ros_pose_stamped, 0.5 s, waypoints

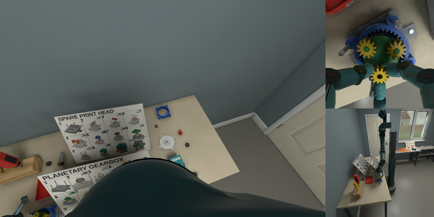R 164 528 77, -1 1 -100, -79 -61 0, 21, tips 0 -19 152, 16 9 151, -16 9 152. Base. Camera 100 -16 856, 55 -13 -82, -23 -97 0
pose: {position: {x: 0.1641, y: 0.5281, z: 0.0773}, orientation: {x: -0.897, y: 0.442, z: 0.004, w: 0.002}}
gripper: {position: 0.0206}
thumb: {thumb_x: 0.0000, thumb_y: -0.0186, thumb_z: 0.1516}
index: {index_x: 0.0162, index_y: 0.0094, index_z: 0.1514}
middle: {middle_x: -0.0161, middle_y: 0.0093, middle_z: 0.1519}
base: {forward: 0.0000, left: 0.0000, turn_left: 0.000}

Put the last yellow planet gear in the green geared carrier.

pose: {position: {x: 0.1637, y: 0.5270, z: 0.0724}, orientation: {x: -0.897, y: 0.442, z: 0.004, w: 0.002}}
gripper: {position: 0.0056}
thumb: {thumb_x: 0.0000, thumb_y: -0.0085, thumb_z: 0.1473}
index: {index_x: 0.0042, index_y: 0.0004, index_z: 0.1453}
middle: {middle_x: -0.0041, middle_y: -0.0007, middle_z: 0.1449}
